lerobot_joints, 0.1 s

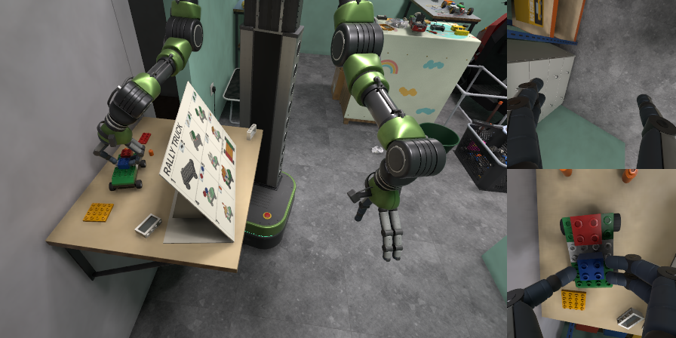R joints -5 16 69 -42 -70 -104, 602 -252 66, 3 -5 -100, -48 87 -6, 35, tips 0 -27 129, 12 25 130, -12 25 130. L joints 28 38 44 0 -101 0, 617 500 106, 31 16 -94, -83 -43 -34, 126, tips 0 75 145, 12 -74 147, -12 -74 147. Torso joints 800. Base. Camera 1073 328 662, -69 -22 -69, -34 94 4
{"right_j1.pos": -4.9, "right_j2.pos": 16.3, "right_j3.pos": 68.8, "right_j4.pos": -41.9, "right_j5.pos": -69.8, "right_j6.pos": -104.5, "right_grip.pos": 28, "right_thumb_x.pos": 0.0, "right_thumb_y.pos": -27.3, "right_thumb_z.pos": 129.2, "right_index_x.pos": 11.5, "right_index_y.pos": 25.0, "right_index_z.pos": 129.7, "right_middle_x.pos": -11.5, "right_middle_y.pos": 25.2, "right_middle_z.pos": 129.9, "left_j1.pos": 27.5, "left_j2.pos": 37.5, "left_j3.pos": 44.3, "left_j4.pos": 0.1, "left_j5.pos": -101.5, "left_j6.pos": -0.1, "left_grip.pos": 100, "left_thumb_x.pos": 0.0, "left_thumb_y.pos": 75.2, "left_thumb_z.pos": 145.4, "left_index_x.pos": 11.5, "left_index_y.pos": -74.1, "left_index_z.pos": 146.5, "left_middle_x.pos": -11.5, "left_middle_y.pos": -74.1, "left_middle_z.pos": 146.5, "t1.pos": 800.3, "forward.pos": 0.0, "left.pos": 0.0, "turn_left.pos": 0.0}

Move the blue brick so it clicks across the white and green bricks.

{"right_j1.pos": -4.6, "right_j2.pos": 16.3, "right_j3.pos": 69.3, "right_j4.pos": -41.2, "right_j5.pos": -70.4, "right_j6.pos": -105.0, "right_grip.pos": 29, "right_thumb_x.pos": 0.0, "right_thumb_y.pos": -27.7, "right_thumb_z.pos": 129.1, "right_index_x.pos": 11.5, "right_index_y.pos": 27.0, "right_index_z.pos": 130.8, "right_middle_x.pos": -11.5, "right_middle_y.pos": 26.2, "right_middle_z.pos": 130.9, "left_j1.pos": 27.5, "left_j2.pos": 37.5, "left_j3.pos": 44.2, "left_j4.pos": 0.1, "left_j5.pos": -101.4, "left_j6.pos": -0.1, "left_grip.pos": 100, "left_thumb_x.pos": 0.0, "left_thumb_y.pos": 75.2, "left_thumb_z.pos": 145.4, "left_index_x.pos": 11.5, "left_index_y.pos": -74.1, "left_index_z.pos": 146.5, "left_middle_x.pos": -11.5, "left_middle_y.pos": -74.1, "left_middle_z.pos": 146.5, "t1.pos": 800.3, "forward.pos": 0.0, "left.pos": 0.1, "turn_left.pos": 0.0}
